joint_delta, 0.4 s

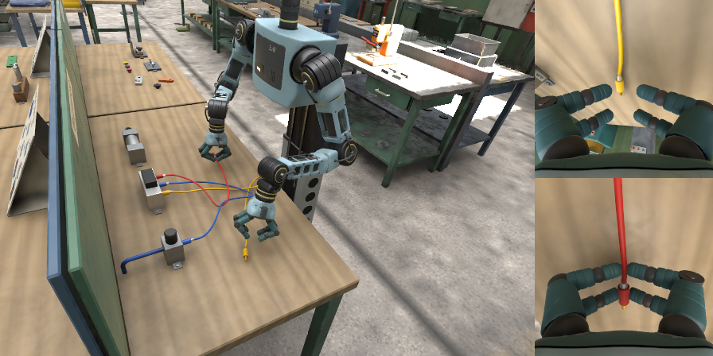R joints 10 25 -57 119 19 -95 71, 301 -45 30, 10 8 -99, 99 -15 9, 2, tips 19 -8 108, 19 10 108, -19 12 108, -19 -13 108. L joints -25 12 19 124 10 -80 -33, 357 404 47, 35 20 -91, -87 43 -24, 26, tips 19 21 109, 19 -21 109, -19 -21 109, -19 21 109. Torso joints 825. Base. Camera 673 956 757, -43 -68 -60, -87 48 8

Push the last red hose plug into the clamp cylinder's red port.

R485526507557485515509498t500509494i500488490m500487490r500513490 L500500499500499500500501t500500500i500500500m500499500r500500500
